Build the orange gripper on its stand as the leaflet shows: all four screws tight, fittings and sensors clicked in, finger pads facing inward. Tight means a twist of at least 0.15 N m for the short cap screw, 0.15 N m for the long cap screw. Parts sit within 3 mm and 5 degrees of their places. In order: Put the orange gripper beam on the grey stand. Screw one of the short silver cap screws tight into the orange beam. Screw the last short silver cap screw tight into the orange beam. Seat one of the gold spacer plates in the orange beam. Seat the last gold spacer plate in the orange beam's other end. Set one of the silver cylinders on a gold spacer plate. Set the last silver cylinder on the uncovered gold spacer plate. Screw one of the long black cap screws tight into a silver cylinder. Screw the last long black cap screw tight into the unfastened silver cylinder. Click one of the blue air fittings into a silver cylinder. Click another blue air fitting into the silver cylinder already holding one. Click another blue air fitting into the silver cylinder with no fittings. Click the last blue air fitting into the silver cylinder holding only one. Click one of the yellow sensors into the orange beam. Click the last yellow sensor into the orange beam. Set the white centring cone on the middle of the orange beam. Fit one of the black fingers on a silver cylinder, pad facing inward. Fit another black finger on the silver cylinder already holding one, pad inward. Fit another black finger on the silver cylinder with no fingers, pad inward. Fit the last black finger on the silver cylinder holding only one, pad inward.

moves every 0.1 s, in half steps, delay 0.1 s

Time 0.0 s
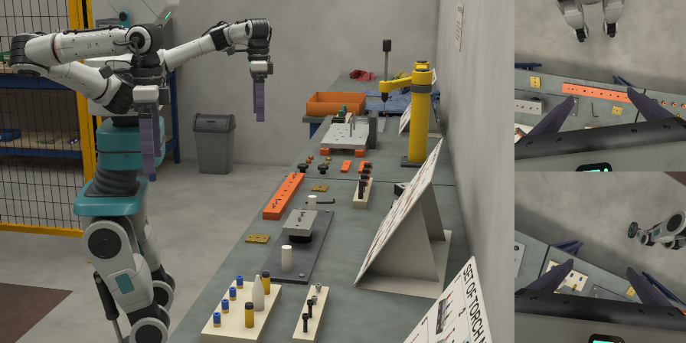C516 R440588576500600500494500600128e371530602 L499592727500600500494500600128e470535795

hold
R500506500 L500506500
R500520500e500518500 L500520500e500518500
R500534500e500536500 L500534500e500536500
R500536500e500542500 L500536500e500540500
R500528500e500532500 L500528500e498530499
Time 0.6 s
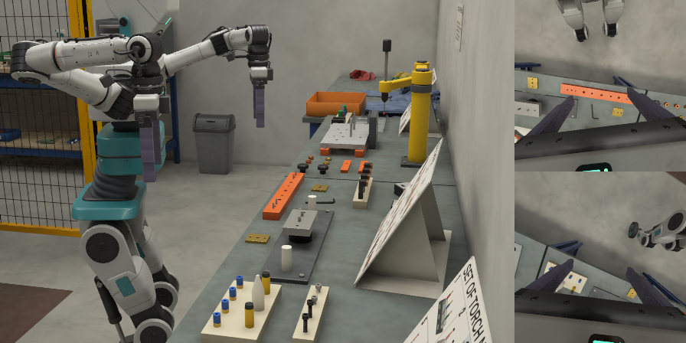C516 R440593576500600500494500600128e371534602 L499598727500600500494500600128e470539795

R500514500 L500514500e498512499
Le500504500
hold
hold
hold
L502500501
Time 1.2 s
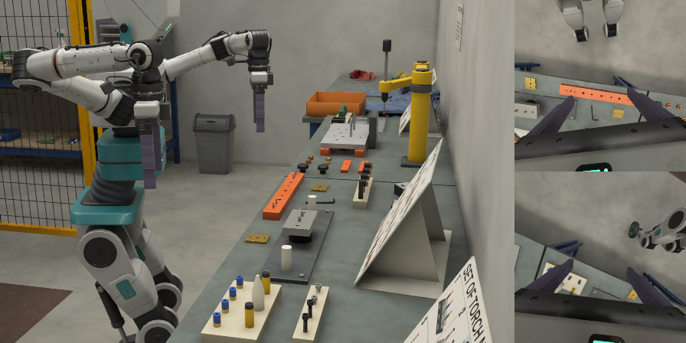C516 R440596576500600500494500600128e371538602 L499600727500600500494500600128e470543795

L507502499499504497500
L516502498497508492500
L525502497494510489500
L533502494494516484500
L542500494493520480500e496496516
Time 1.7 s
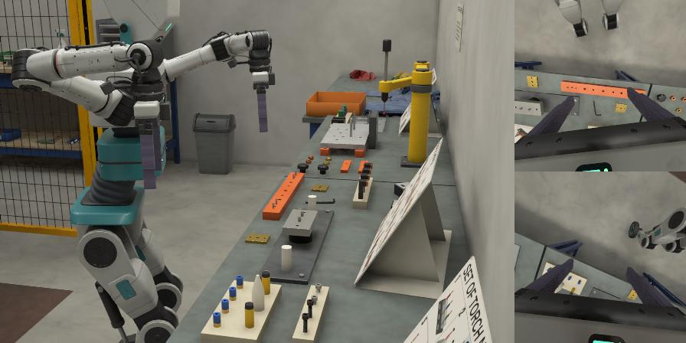C516 R440596576500600500494500600128e371539602 L503601726506600497501503600128e470544797

L551496493491524475500
L559492494491530470500
L564488492492534466500
L567480489495538461500e492502529
L570472488497542455500e490500535
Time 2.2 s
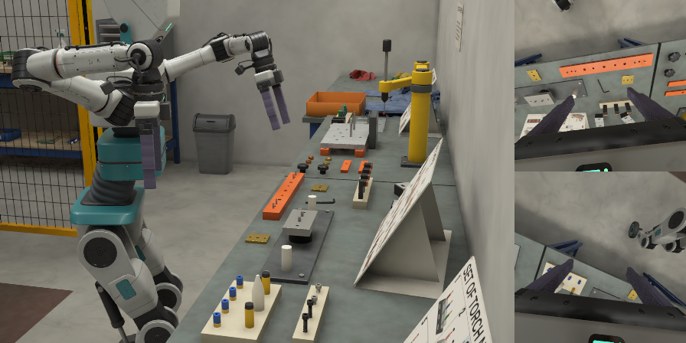C516 R440596576500600500494500600128e371538602 L519599724531594484530506595128e469545802

L570462488499548450500e491506537
L566454487504552443500e489508541
L560444486507554438500e487508542
L551434482513556434500e483508545
L536424480517558427500
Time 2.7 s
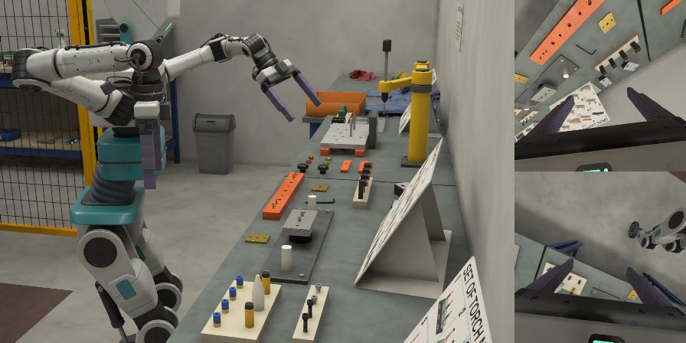C516 R440596576500600500494500600128e371538602 L537586720562569463568476569128e466546813

L518418477522560420500
L497414475528560416500
L477412473531560411500
L454410470530558408500
L439414475517550418500e473514545
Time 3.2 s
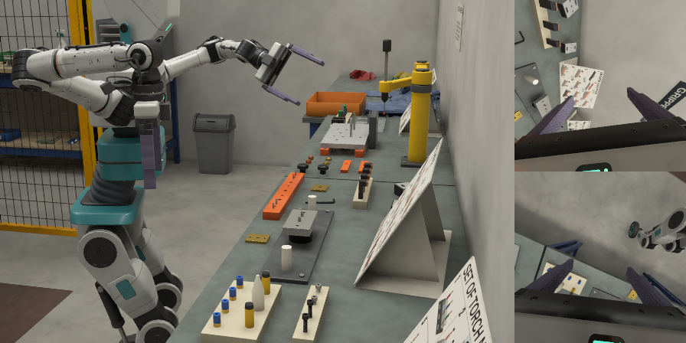C516 R440596576500600500494500600128e371539602 L537562713571526435546413515128e460549825

L434422481496540442500e475514539
L428438485486538466500e477514534
L417454491488542476500e475512533
L401462504496546474500e469516539
L388472520504546469500e459518546
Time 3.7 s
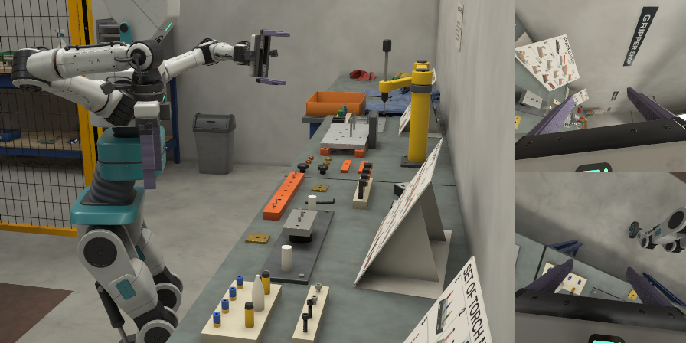C516 R440596576500600500494500600128e371538602 L516544709544496410507401508128e453552836

L383492536511544468500e455522546
L386510545518542468500e454524543
L395538554528538470500e450522542
L407564563537534474500e450520537
L417582574542528478500e449522533
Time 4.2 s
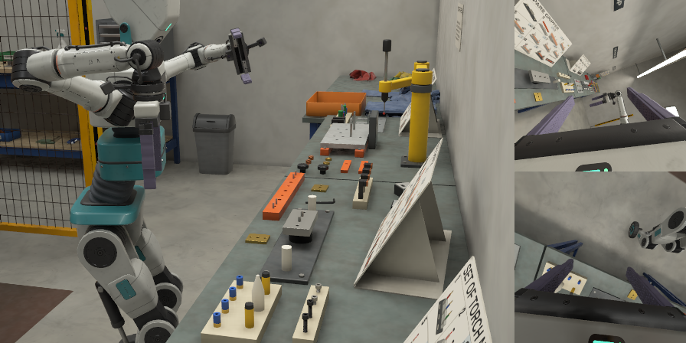C516 R440596576500600500494500600128e371539602 L485548721506506400478403492128e440557848

L433594583547522481500e448518530
L448602593552518485500e450514527
L461604603555512488500e451514523
L470604613556506491500e450514520
L478598621556500495500e452512517
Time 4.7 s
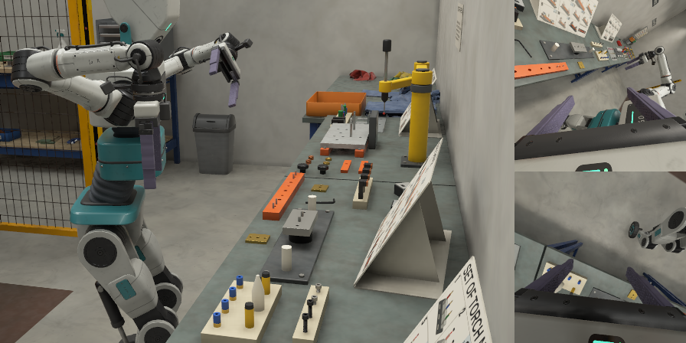C516 R440596576500600500494500600128e371538602 L469576747495552415460421454128e425562857

L484588628555494499500e453510513
L485576628554490501500e456510512
L484564628553488503500
L482552627550486504500
L481540622546484504500
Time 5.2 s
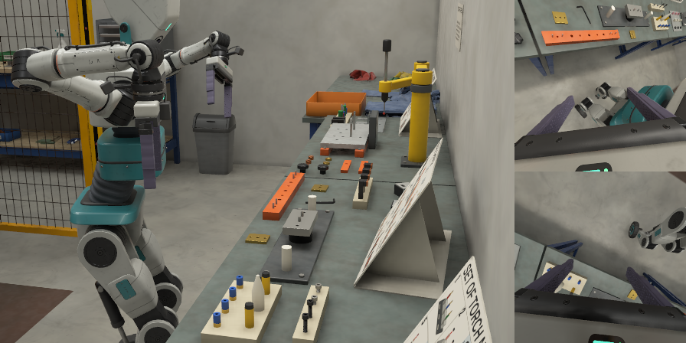C516 R440596576500600500494500600128e371538602 L464598783501587450465454418128e410566861

L481530613542482504500
L479522602537482505500
L477514590533484505500
L476508579530486506500
L477504566524486506500
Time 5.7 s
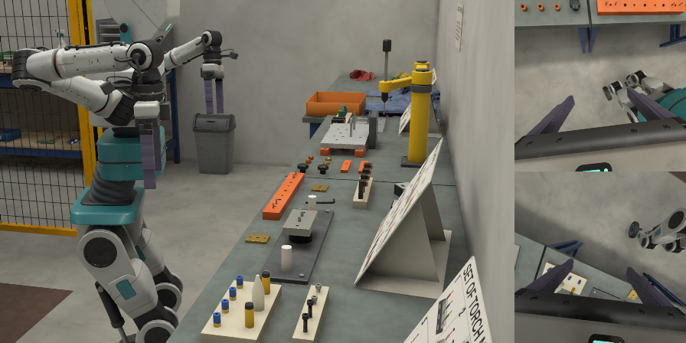C516 R440596576500600500494500600128e371538602 L458605812503599484482485403128e400567862

L482500553520488504500
L486500540516490504500
L489500526510494502500
L494500515506496500500
hold
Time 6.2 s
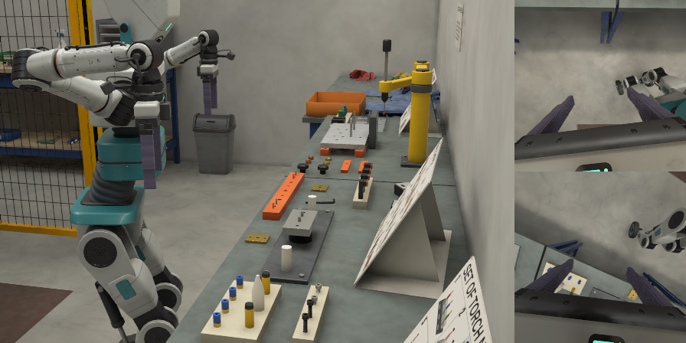C516 R440596576500600500494500600128e371538602 L454605824500600499491499400128e396568862

hold
hold
hold
R506504500501500498500
R515510500500500496500
R526516500499502493500
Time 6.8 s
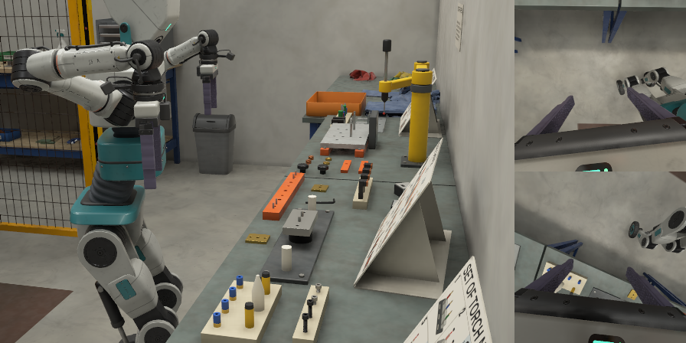C516 R441596576501600500494500600128e371539602 L454605824500600500492500400128e396568862

R536520502500502489500
R550526504500500485500e506526485
R562530507500500480500e510532482
R573532511500502478500e512532481
R584530518502502475500e517534479
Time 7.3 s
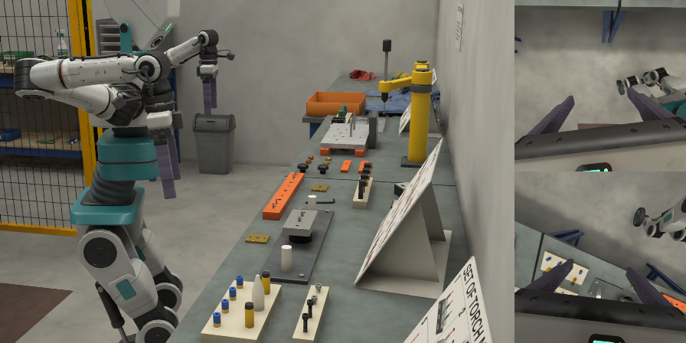C516 R453603577513599500495501600128e373544599 L454606824500600500492500400128e396568862

R597528527503500471500e520538478
R609524539505500467500e526538478
R620516550506500464500e531542478
R627504564510498461500e535546478
R633490582514496456500e541544480
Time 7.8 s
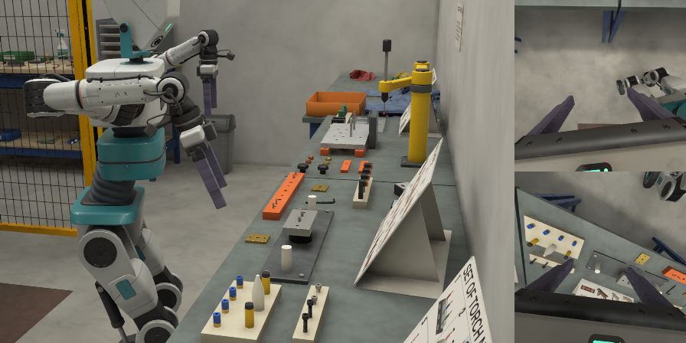C516 R481610586540592503496498600128e380555592 L454606824500600500492500400128e396568862

R636476600516494452500e546542483
R634456621518490451500e554540484
R628434640523486449500e560532486
R615416656524482447500e566528488
R597398673525476445500e573524491
